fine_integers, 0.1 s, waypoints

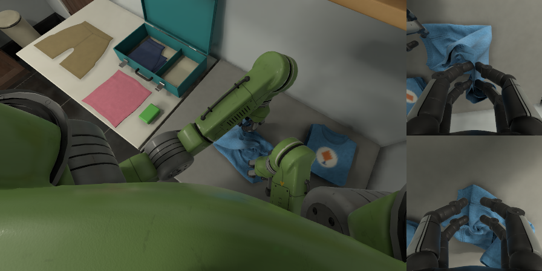R 215 -181 875, 0 0 -100, 0 100 0, 19, tips 18 -18 146, 18 18 147, -18 18 146, -18 -18 146. L 366 -90 973, 0 0 -100, 59 80 0, 0, tips 18 7 147, 18 -9 147, -18 -9 146, -18 7 147. Base. Camera 85 10 1516, 34 7 -94, 20 -98 0
21530,-18147,87471,-51,-31367,-37,1947,1818,-1754,14643,1842,1793,14650,-1842,1774,14646,-1842,-1808,14631,36598,-9036,97277,-9819,-29828,-9,0,1835,679,14722,1842,-856,14700,-1842,-906,14647,-1842,737,14726,0,0,0

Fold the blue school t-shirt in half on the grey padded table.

21502,-18155,87468,-46,-31364,-41,1925,1817,-1763,14642,1842,1825,14644,-1842,1791,14645,-1842,-1741,14623,36579,-9036,97294,-9799,-29755,81,33,1829,-2105,13033,1842,2936,12218,-1842,2768,12274,-1842,-3049,12135,-8,1,11
